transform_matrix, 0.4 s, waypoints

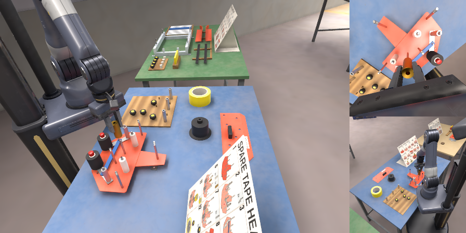R 108 -301 164, 0 0 -100, -94 -35 0, 27. Base. Camera 22 -921 625, 37 70 -61, 84 -53 -9
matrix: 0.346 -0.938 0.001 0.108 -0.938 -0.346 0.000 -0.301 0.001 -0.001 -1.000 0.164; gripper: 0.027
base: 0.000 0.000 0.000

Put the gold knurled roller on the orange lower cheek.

matrix: 0.346 -0.938 0.001 0.107 -0.938 -0.346 0.000 -0.300 0.001 -0.001 -1.000 0.119; gripper: 0.001
